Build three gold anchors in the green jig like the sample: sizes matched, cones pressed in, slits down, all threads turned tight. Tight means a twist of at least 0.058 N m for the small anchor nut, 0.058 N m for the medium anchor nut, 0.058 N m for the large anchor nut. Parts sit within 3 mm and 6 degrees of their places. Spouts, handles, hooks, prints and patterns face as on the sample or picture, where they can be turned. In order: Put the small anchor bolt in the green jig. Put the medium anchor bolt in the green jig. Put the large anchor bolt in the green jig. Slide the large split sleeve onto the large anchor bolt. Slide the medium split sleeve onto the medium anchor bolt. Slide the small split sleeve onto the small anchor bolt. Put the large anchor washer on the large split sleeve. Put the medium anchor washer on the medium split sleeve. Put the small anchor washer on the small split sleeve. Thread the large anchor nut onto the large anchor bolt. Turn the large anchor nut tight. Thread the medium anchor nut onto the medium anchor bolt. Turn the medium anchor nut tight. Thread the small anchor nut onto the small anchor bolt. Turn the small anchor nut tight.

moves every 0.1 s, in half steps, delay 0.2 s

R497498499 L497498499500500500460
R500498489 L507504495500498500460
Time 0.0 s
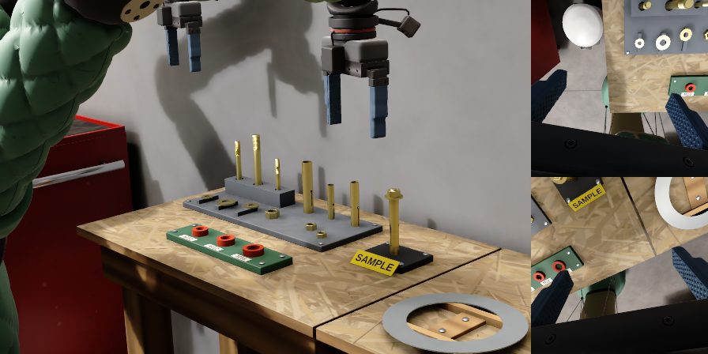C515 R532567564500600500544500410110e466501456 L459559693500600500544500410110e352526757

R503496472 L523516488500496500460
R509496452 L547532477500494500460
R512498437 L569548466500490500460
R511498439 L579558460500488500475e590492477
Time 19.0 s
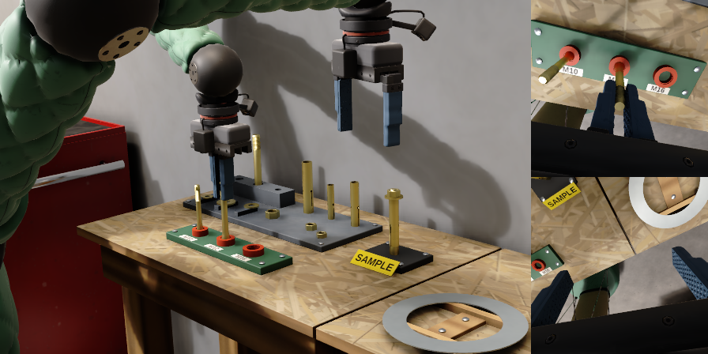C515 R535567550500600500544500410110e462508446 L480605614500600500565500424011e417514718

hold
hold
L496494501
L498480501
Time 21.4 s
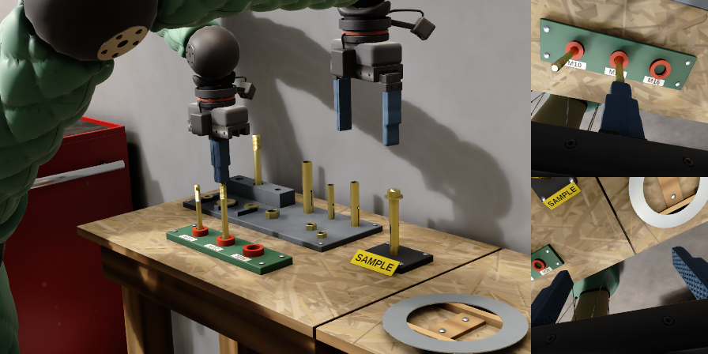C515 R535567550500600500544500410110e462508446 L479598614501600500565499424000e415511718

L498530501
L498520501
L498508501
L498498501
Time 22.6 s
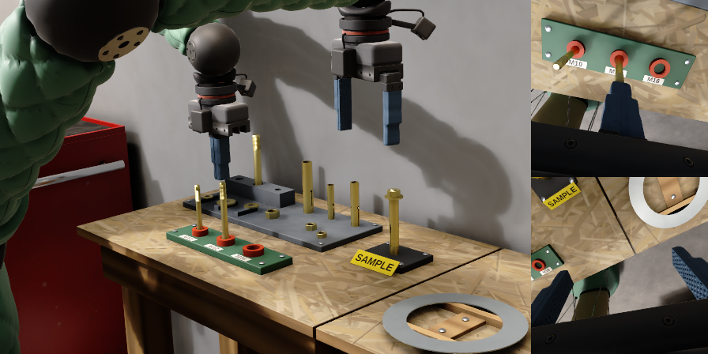C515 R535567550500600500544500410110e462508446 L480596614500600500565500424000e414511718

L508464567e471514538
L513476591e465524550
L517484604e463530553
L518486606e465530550
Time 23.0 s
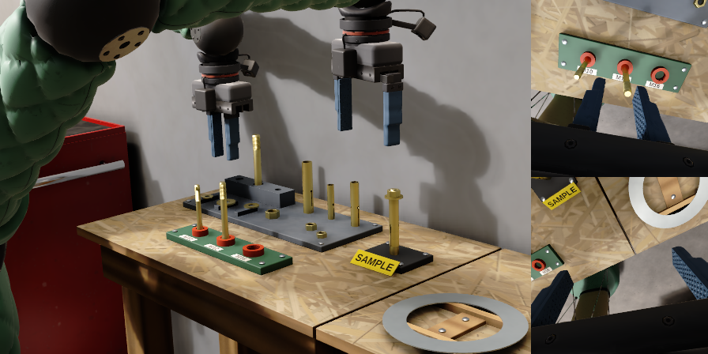C515 R535567550500600500544500410110e462508446 L482588626500600500565500424032e406511726

L517486604e465530546
L517486604e466530543
L517488604e470532540
L517488604e471530538
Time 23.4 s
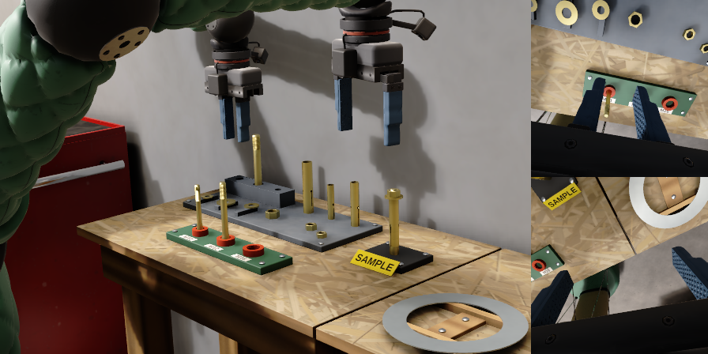C515 R535567550500600500544500410110e462508446 L486586648500600500565500424032e396517737

L517488604e473530533
L518486606e474528530
L517490604e478528527
L512502585
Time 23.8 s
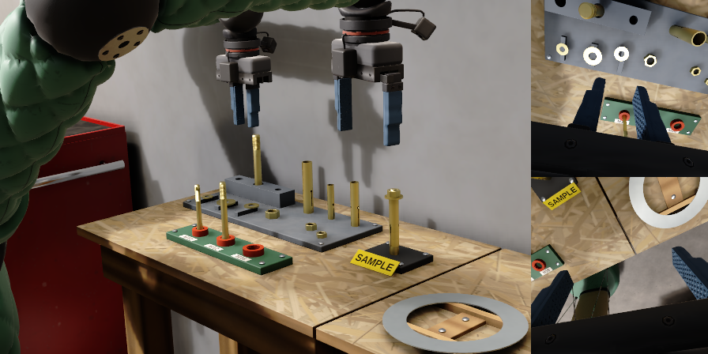C515 R535567550500600500544500410110e462508446 L491584670500600499565500424032e388522745

L510518566
L505528539
L501528516
L497516503
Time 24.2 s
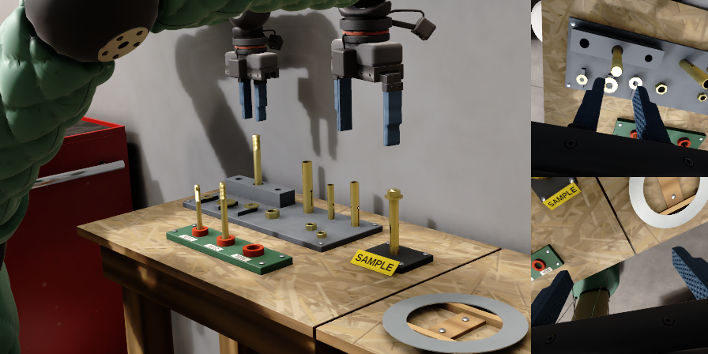C515 R535567550500600500544500410110e462508445 L493587684500600500565500424032e384527749

hold
hold
hold
L498516501
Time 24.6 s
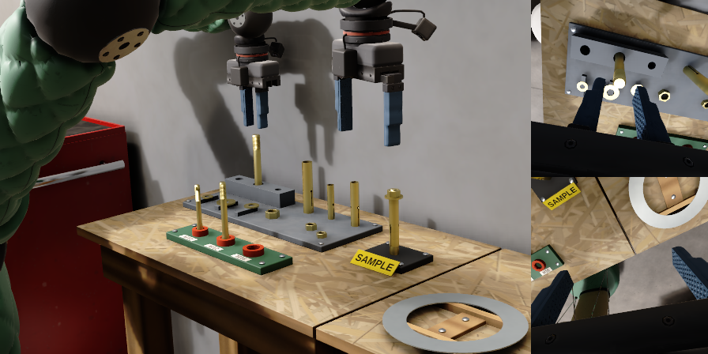C515 R535567550500600500544500410110e462508445 L493589685500600500565500424032e384528750

L498534501e517514500
L498542501e517516500
L496538499e515516501
L496532499
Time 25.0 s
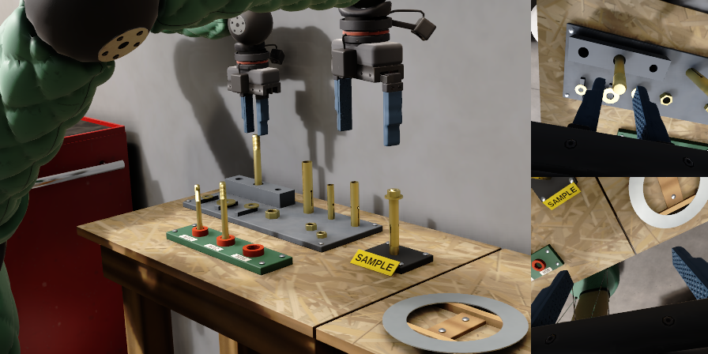C515 R535567550500600500544500410110e462508446 L494595685500600500565500424032e385530750

L496522501
hold
hold
hold
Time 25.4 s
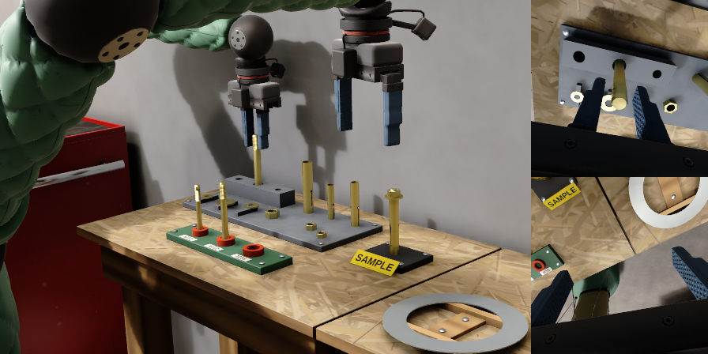C515 R535567550500600500544500410110e462509445 L493600685500600500565500424032e386532751

L498498501500500500468
hold
hold
hold
hold
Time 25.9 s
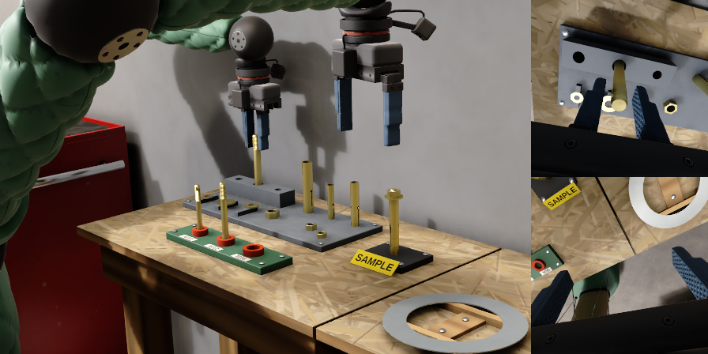C515 R535567550500600500544500410110e462509445 L493600685500600500565500424015e386532751

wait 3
L496476501
L496454499
L497424499e502474487
L497404497e500466483
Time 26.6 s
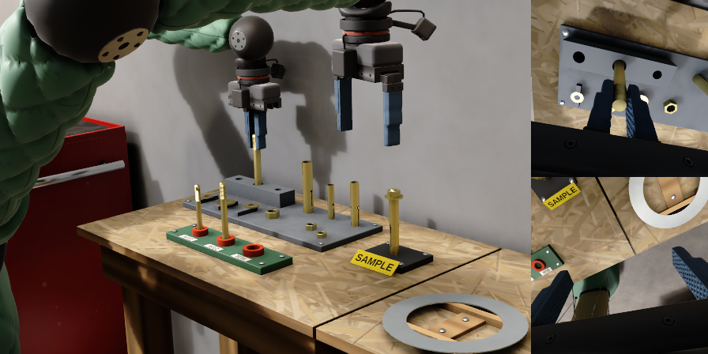C515 R535567550500600500544500410110e462509445 L493598685500600500565500424015e385531751

L497392486e505460477
L496398470e514462472
L497426442e528464465
L497454418500498500500e539468461
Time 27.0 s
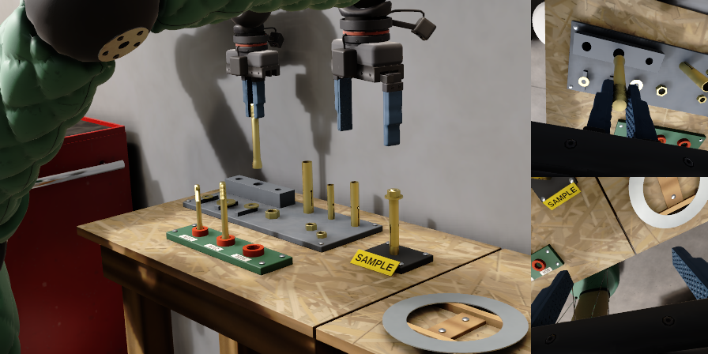C515 R535567550500600500544500410110e462508445 L493579683500600500565500424015e384522746

L495484400e549472458
L496506396500498500500e553480458
L496520396e558486459
L494522398e560488458
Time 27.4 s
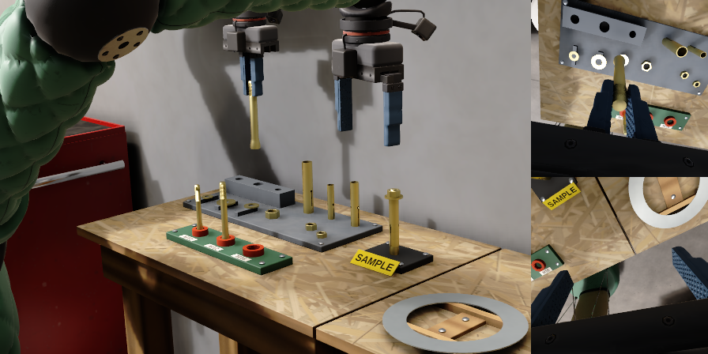C515 R535567550500600500544500410110e462508446 L493571665500600500566500425015e392515738

L494524396499498498500e562488453
L494524396e563488449
L494522398500498500500e564490446
L496522398e564490442
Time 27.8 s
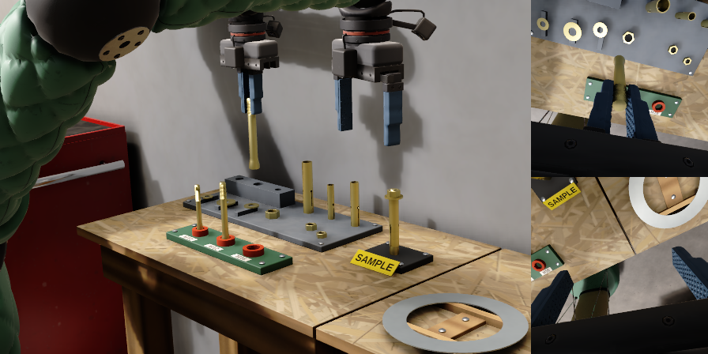C515 R535567550500600500544500410110e462508446 L492577643500600500567500426015e402511729

L497522399498498501500e564492440
L494522398e563492438
L495520400e562494434
L494524403e561498432
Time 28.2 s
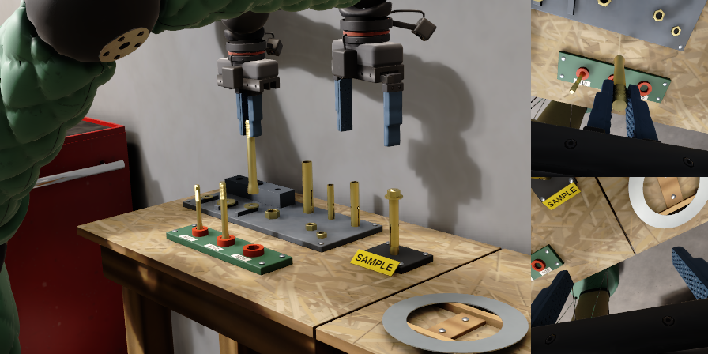C515 R535567550500600500544500410110e462508446 L492582622500600500568500427015e413508716

L495532417499498498500
L495542438
L497540467
L497530491
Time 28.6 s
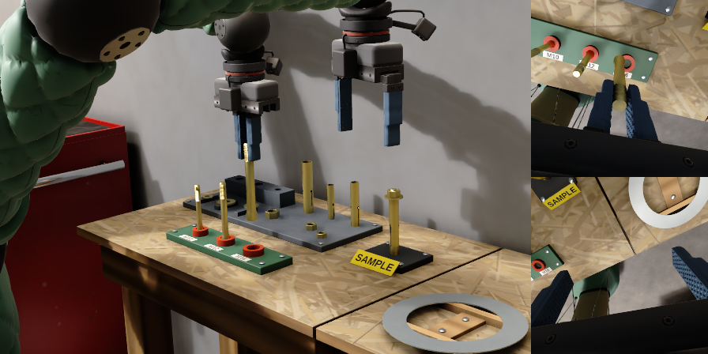C515 R535567550500600500544500410110e462508446 L492589603500600500569500427015e423507705

L496514501
hold
hold
hold
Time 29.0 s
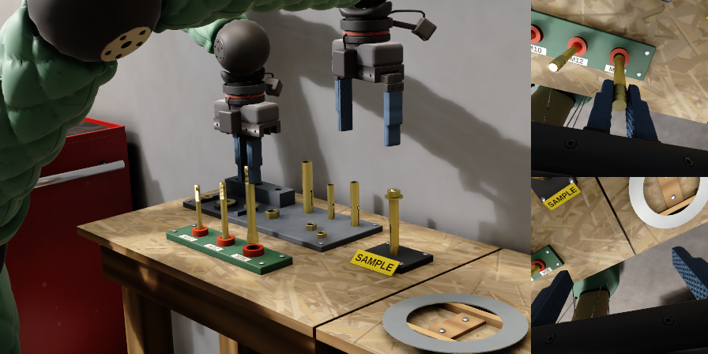C515 R535567550500600500544500410110e462508446 L492595600500600500569500427015e425509704

L498500501
L499502503
L499506503
L496508501
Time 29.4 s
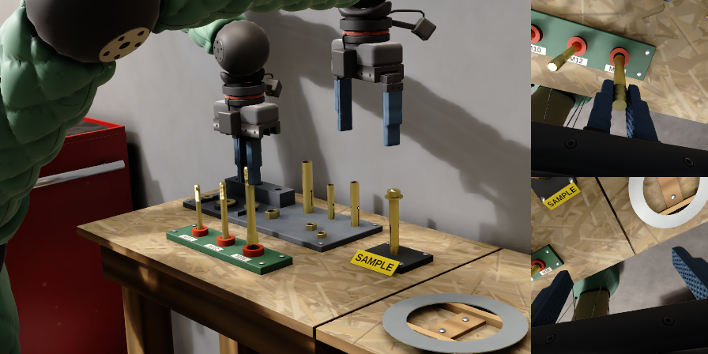C515 R535567550500600500544500410110e462508446 L492595600500600500569500427015e426509704

L496510501e512506492
L496508501
L497506499
L496506499
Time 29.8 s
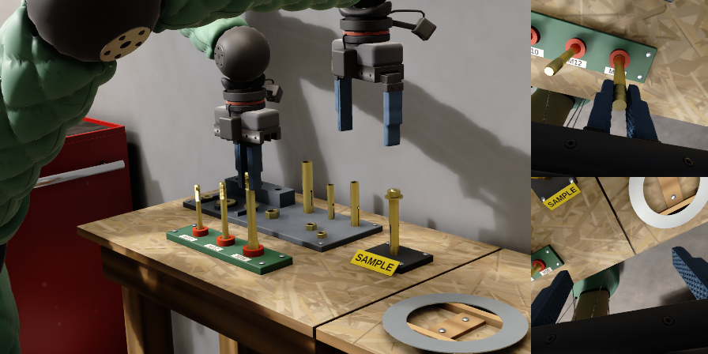C515 R535567550500600500544500410110e462508446 L492598600500600500569500427015e426509703

L496502501
L499498503500500500500
hold
hold
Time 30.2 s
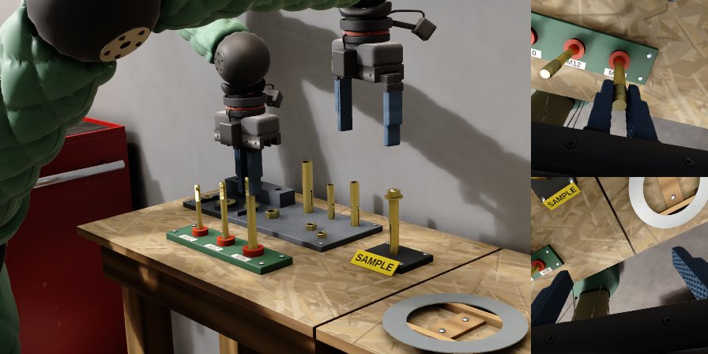C515 R535567550500600500544500410110e462508446 L492599600500600500569500427015e427510703

L496498501500500500511
hold
hold
hold
L497496499
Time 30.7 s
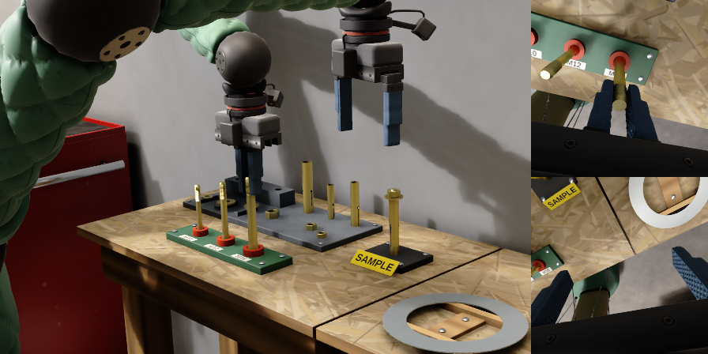C515 R535567550500600500544500410110e462508446 L492599600500600500569500427025e427510703

L497480499
L498464501
L496456501
L496462501
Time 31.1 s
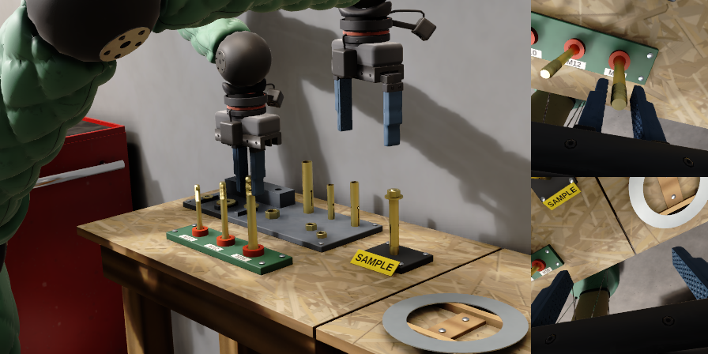C515 R535567550500600500544500410110e462508446 L492597600500600500569500427026e426509703

L498476501
L498490501
hold
L496498501500500500474
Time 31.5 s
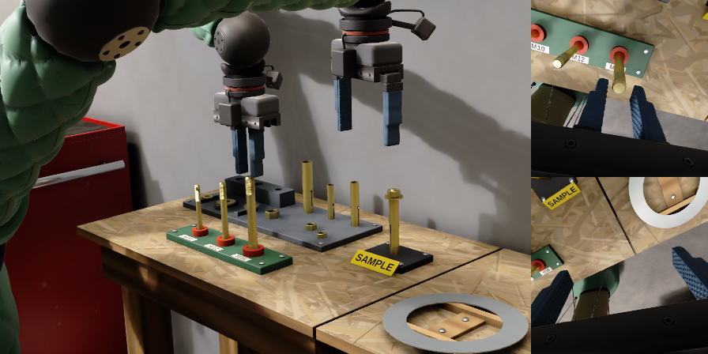C515 R535567550500600500544500410110e462508446 L492591600500600500569500427026e425508704

hold
hold
hold
hold
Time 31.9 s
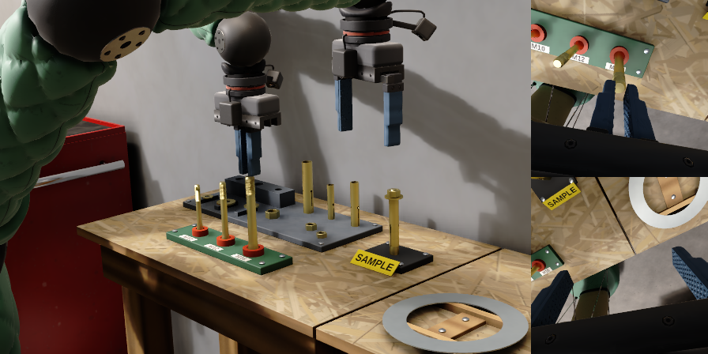C515 R535567550500600500544500410110e462508446 L492591600500600500569500427000e425508704

L498502501
L498508501
L496512501
L496512501
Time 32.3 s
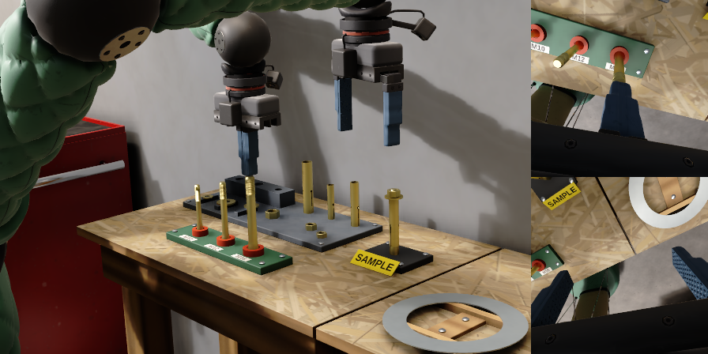C515 R535567550500600500544500410110e462508446 L492592600500600500569500427000e425508704

L496516501e512508492
L498522501e514510491
L498528501e517514494
L496530501e520518497
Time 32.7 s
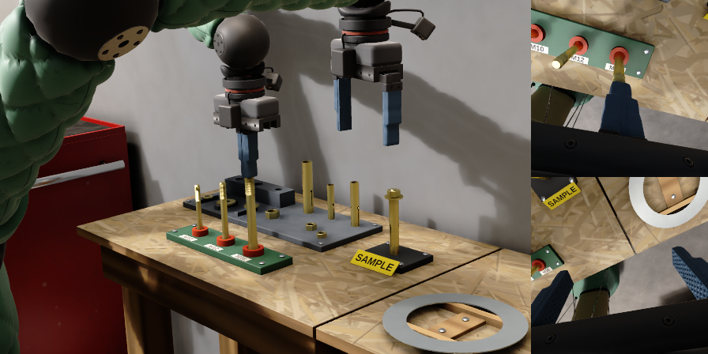C515 R535567550500600500544500410110e462508446 L492593600500600500569500427000e425507703

L496532501
L496530501
L496520501
L496508501
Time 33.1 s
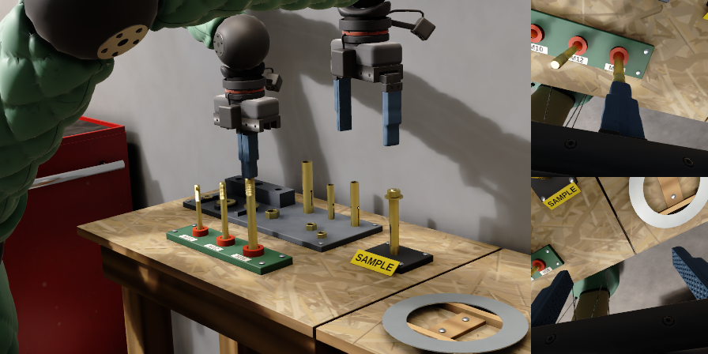C515 R535567550500600500544500410110e463508446 L492593600501600500569500427000e425508703

L496498501
L496490501
L496488501
hold
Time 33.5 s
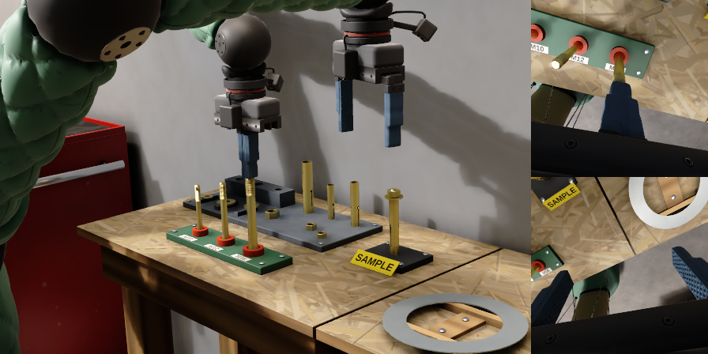C515 R535567550500600500544500410110e462508446 L492592600500600500569500427000e425508703

hold
hold
L499478504
L502462512500500500536
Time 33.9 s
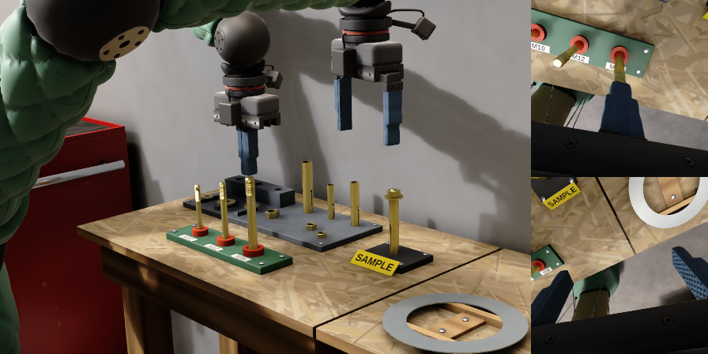C515 R535567550500600500544500410110e462508446 L492591600500600500569500427000e425507703

L512462536e490502514
L524478564500502500500e489514529
L534494586e492528543
L540504596500502500500e493536547
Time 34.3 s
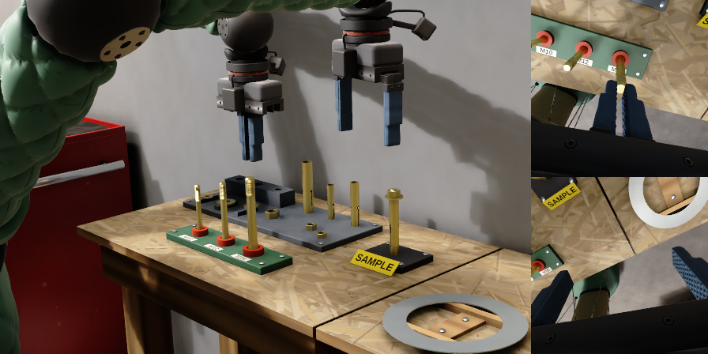C515 R535567550500600500544500410110e462508446 L495585607500600500568500427030e421507707

L544508601499502498500e493538547
L544510601e494540544
L542508598502502499500e497538539
L540508598502502499500e497538535
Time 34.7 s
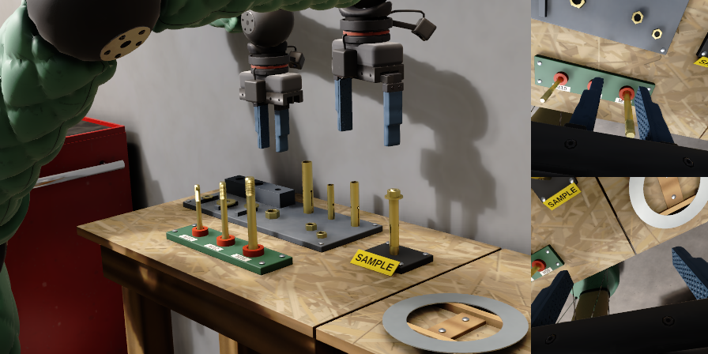C515 R535567550500600500544500410110e462508446 L504587627500600499567500426036e417513718

L541508600e497536533
L540510598500502500500e500536530
L536520585500504500500e505536526
L527532565
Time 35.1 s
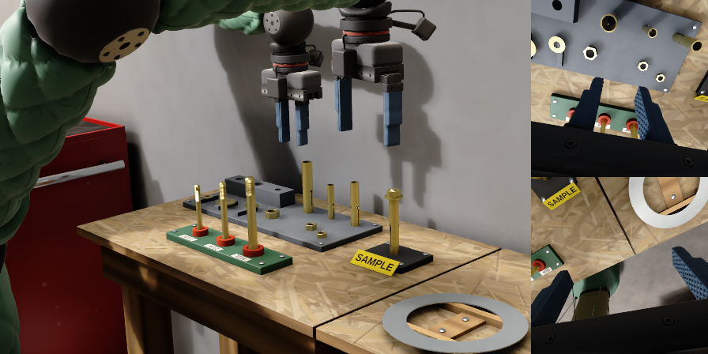C515 R535567550500600500544500410110e462508446 L513589647500600500566500425036e414520726

L513536538
L503530516
L499516503
hold
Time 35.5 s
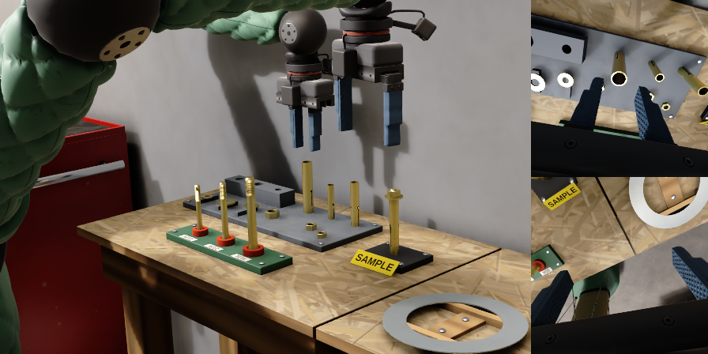C515 R535567550500600500544500410110e462508445 L517597656499600500565500424036e415525730

hold
hold
L496514501
L496530501
L496540501e518520498
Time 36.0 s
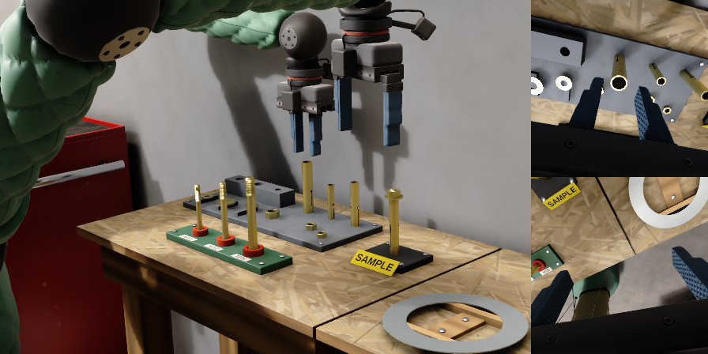C515 R535567550500600500544500410110e462508446 L518597656500600500565500424036e415526730

L498536501
L497528499
L496518501
L496508501
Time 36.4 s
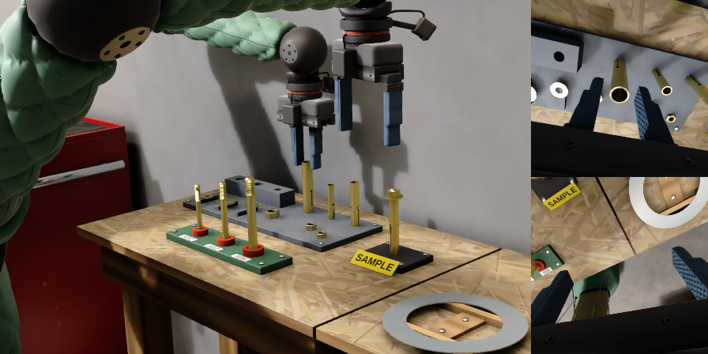C515 R535567550500600500544500410110e462508446 L518605656500600500565500424036e417528730

hold
hold
L496496501500500500464
hold
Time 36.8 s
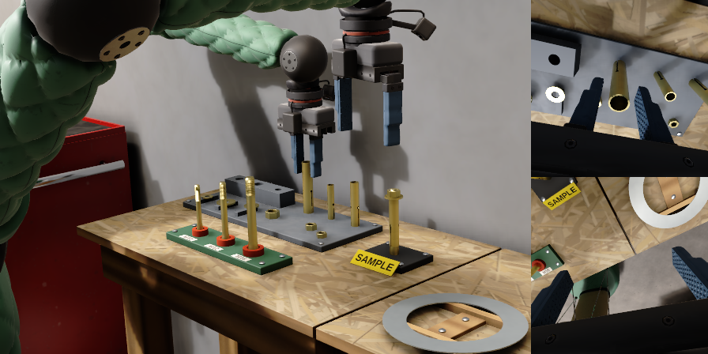C515 R535567550500600500544500410110e462508446 L517608656500600500565500424036e417529731

hold
hold
hold
hold
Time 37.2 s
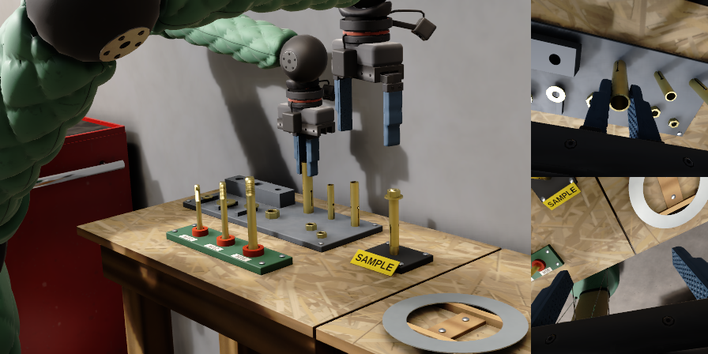C515 R535567550500600500544500410110e462508446 L517607657500600500565500424019e417529731

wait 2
L498478501
L498454501
L497424497e497476486
L493406492499498498500e493466481
L485400476500496500500e496462476
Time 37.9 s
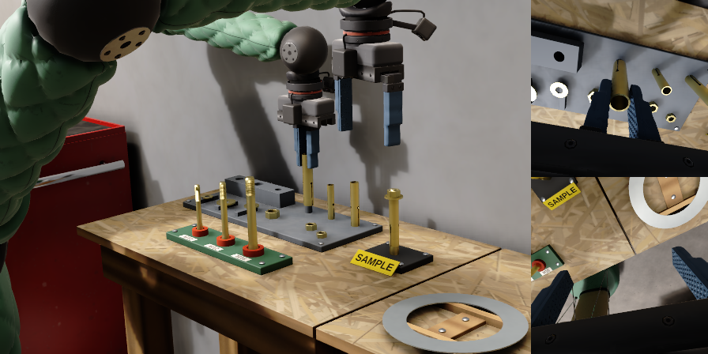C515 R535567550500600500544500410110e462508445 L518599656500600500565500424019e415526730

L478406461500494500500e501464472
L471422440500494500500e505462466
L464440426500494500500e510466463
L458452415500494500500e513468459
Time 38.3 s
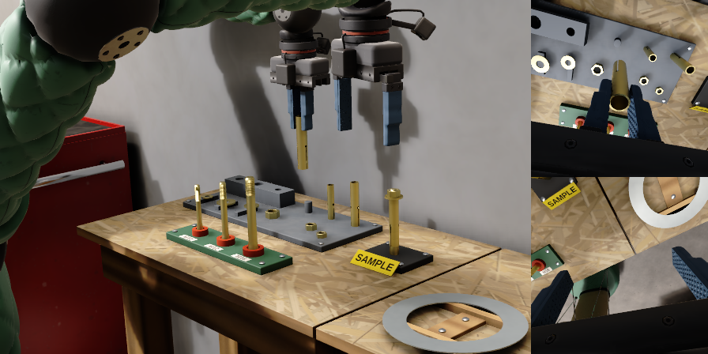C515 R535567550500600500544500410110e462508445 L514581648500600500568500426019e413516725

L456462411e515470459
L455464408500496500500e516470454
L455464408500494500500e517470452
L453462408500494500500e517470452
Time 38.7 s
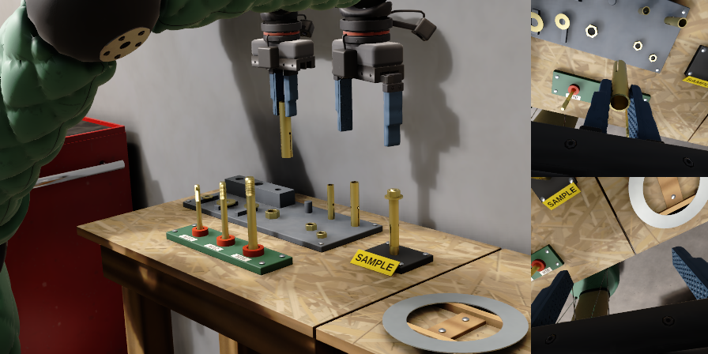C515 R535567550500600500544500410110e462508446 L506573630500600500570500429019e413508717

L455464408498494501500e516470450
L456466409498494501500e518472447
L457474413e518476447
L465496430500496500500
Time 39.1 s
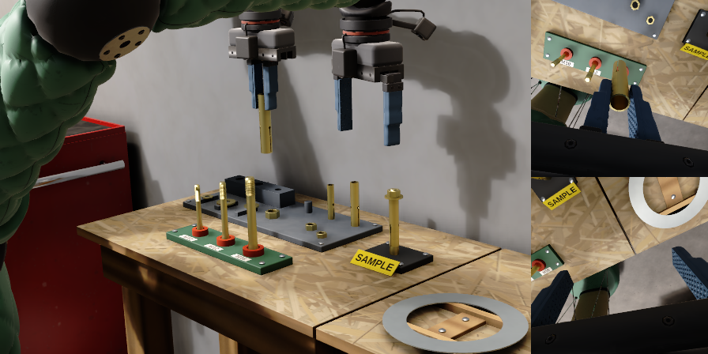C515 R535567550500600500544500410110e462508446 L497566611500600500573500432019e414500707

L475524454500496500500
L486534477
L494530494
L496516501
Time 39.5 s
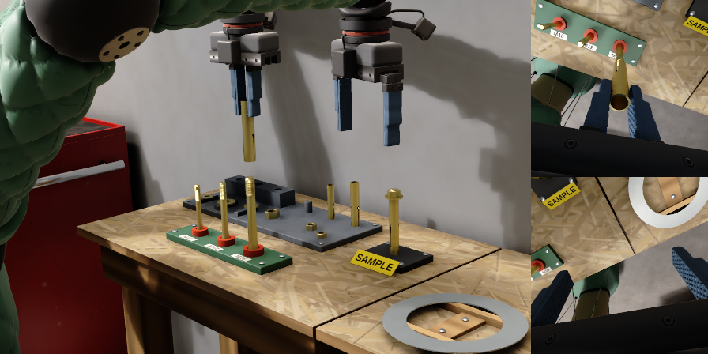C515 R535567550500600500544500410110e462508446 L492569600500600501575501434019e417498701

L496504501499498498500
hold
L496496501500500500500
hold
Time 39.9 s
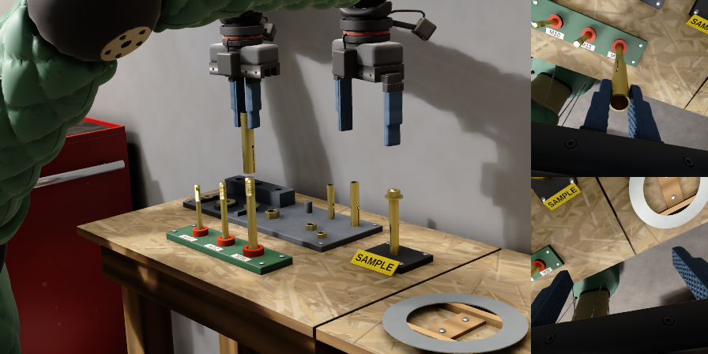C515 R535567550500600500544500410110e462508446 L492572600500600500575500434019e417499701

hold
hold
hold
hold
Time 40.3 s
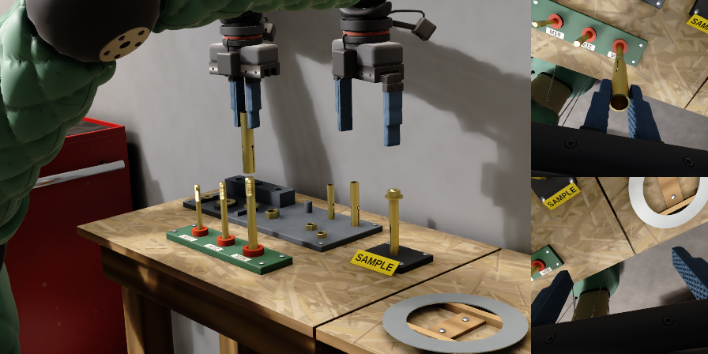C515 R535567550500600500544500410110e462508446 L492572600500600500575500434019e417499701

hold
L496496501
L496496501
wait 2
L496502501
L496508501
L496514501
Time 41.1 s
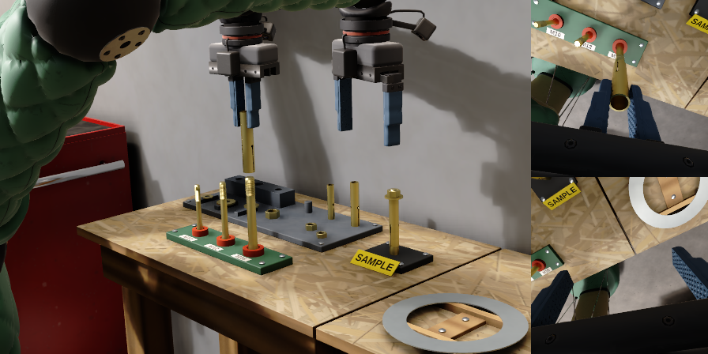C515 R535567550500600500544500410110e462508446 L492572600500600500575500434019e417499701

L496518501
L496530501e518512496
L496546501e521516495
L498564501e528524496
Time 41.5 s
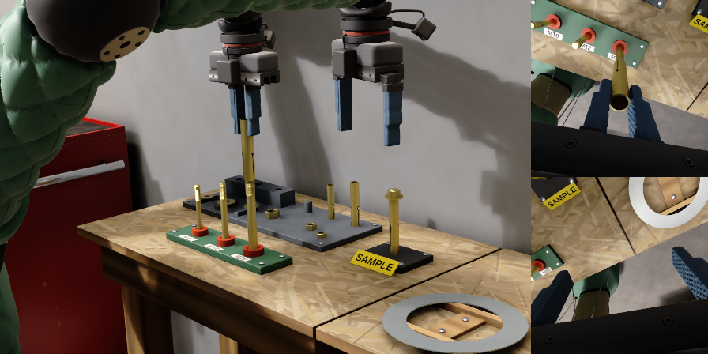C515 R535567550500600500544500410110e462508446 L492576600500600500575500434019e419500702

L498574501e534532499
L496574501e535532498
L496566501e531530498
L496554499e528526496
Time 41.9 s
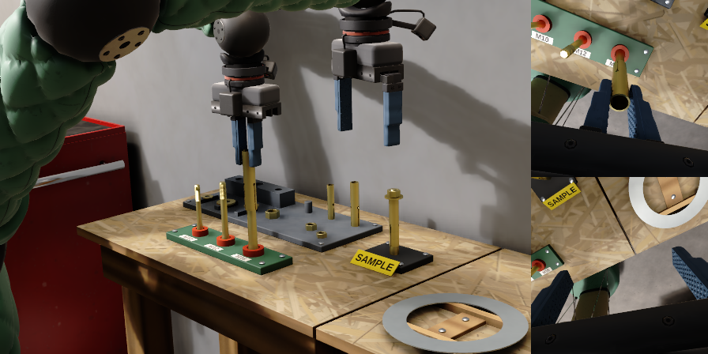C515 R535567550500600500544500410110e462508446 L492591600500600500575500434019e423504702

L497542499e526524495
L498528501e522518497
L496518501
L496508501
